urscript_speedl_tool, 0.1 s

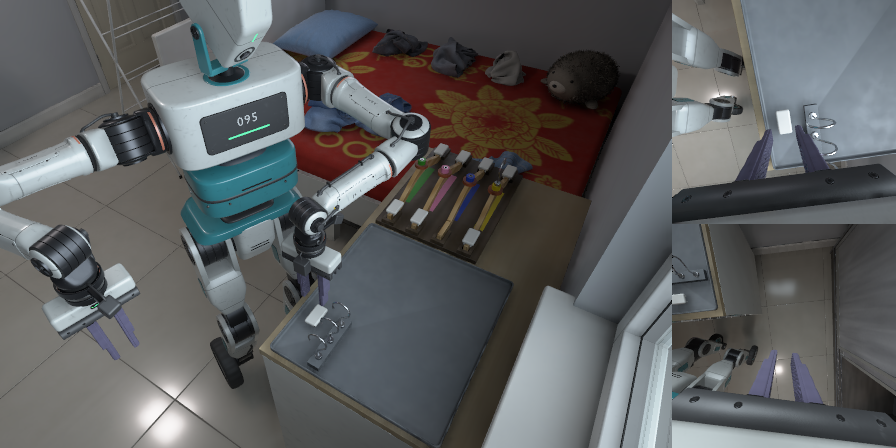R -404 744 442, 0 100 0, -73 0 -68, 26. L -66 888 659, 0 100 0, 84 0 -54, 42. Base. Camera 1772, -1 70 71, 100 2 0

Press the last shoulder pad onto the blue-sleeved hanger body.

speedl(in_tool([0.000, 0.000, 0.000, 0.00, 0.00, 0.00]), a=5) # right
rq_move(203) # right
speedl(in_tool([0.003, -0.004, 0.122, 0.00, 0.00, 0.00]), a=5) # left
rq_move(172) # left
set_base([0.000, 0.000, 0.00])
